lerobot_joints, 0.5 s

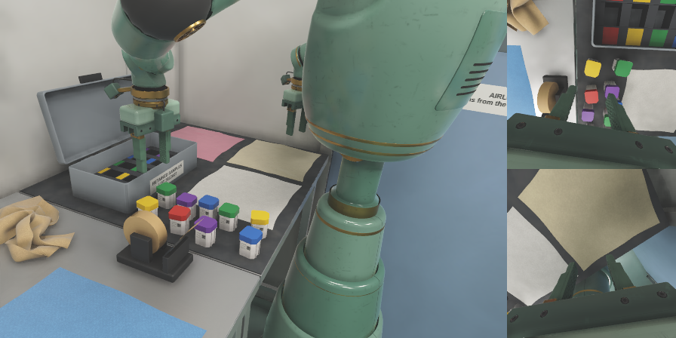R joints 1 4 -39 115 63 -146 99, 263 -69 130, 0 0 -100, 0 -100 0, 49. L joints -30 69 0 120 82 -86 68, 242 420 152, 0 -1 -100, 24 -97 1, 51. Torso joints 539. Base. Camera -351 743 455, 63 -66 -42, -69 -72 9
{"right_j1.pos": 1.1, "right_j2.pos": 4.2, "right_j3.pos": -38.6, "right_j4.pos": 114.6, "right_j5.pos": 62.6, "right_j6.pos": -146.4, "right_j7.pos": 99.0, "right_grip.pos": 45, "left_j1.pos": -29.9, "left_j2.pos": 69.4, "left_j3.pos": -0.4, "left_j4.pos": 120.2, "left_j5.pos": 82.3, "left_j6.pos": -86.3, "left_j7.pos": 68.3, "left_grip.pos": 46, "t1.pos": 538.7, "forward.pos": 0.0, "left.pos": 0.0, "turn_left.pos": 0.0}

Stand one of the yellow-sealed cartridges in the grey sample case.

{"right_j1.pos": 1.1, "right_j2.pos": 4.2, "right_j3.pos": -38.6, "right_j4.pos": 114.6, "right_j5.pos": 62.7, "right_j6.pos": -146.4, "right_j7.pos": 99.0, "right_grip.pos": 45, "left_j1.pos": -16.3, "left_j2.pos": 58.1, "left_j3.pos": -12.8, "left_j4.pos": 105.8, "left_j5.pos": 74.4, "left_j6.pos": -84.5, "left_j7.pos": 58.2, "left_grip.pos": 46, "t1.pos": 538.7, "forward.pos": -0.2, "left.pos": 0.0, "turn_left.pos": 0.0}
